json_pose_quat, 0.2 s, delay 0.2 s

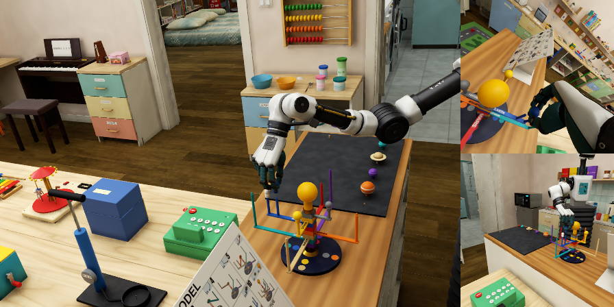R 651 -333 233, 1 0 -100, 87 49 1, 17, tips 16 29 124, 24 60 126, 6 62 125, -10 43 56, -22 42 51. Base. Camera 1127 593 894, -32 -83 -46, -90 42 -13
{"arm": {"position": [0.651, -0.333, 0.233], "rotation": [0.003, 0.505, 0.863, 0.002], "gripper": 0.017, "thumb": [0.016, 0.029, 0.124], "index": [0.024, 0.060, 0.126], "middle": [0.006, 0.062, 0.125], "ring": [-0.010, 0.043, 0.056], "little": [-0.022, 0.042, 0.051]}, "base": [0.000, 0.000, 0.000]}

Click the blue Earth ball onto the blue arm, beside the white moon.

{"arm": {"position": [0.650, -0.333, 0.227], "rotation": [-0.002, 0.501, 0.865, 0.001], "gripper": 0.002, "thumb": [0.018, 0.049, 0.118], "index": [0.022, 0.048, 0.121], "middle": [0.006, 0.055, 0.122]}}
